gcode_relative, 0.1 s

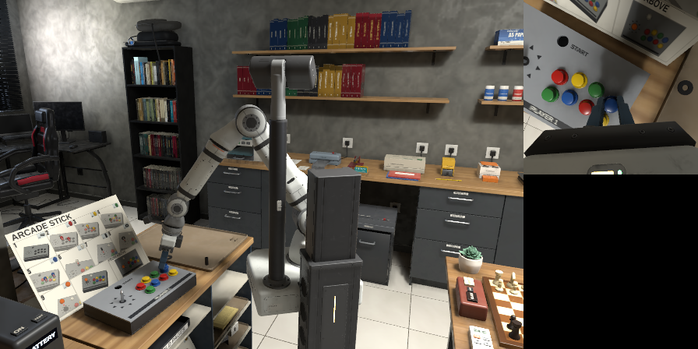R 96 520 880, 2 30 -95, 100 -7 0, 22. Base. Camera -1149 393 1533, 95 -17 -27, -18 -98 0

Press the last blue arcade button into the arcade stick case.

G91 G1 X0.4 Y0.4 Z-5.4 A0.0 B0.0 C0.0 S0.5
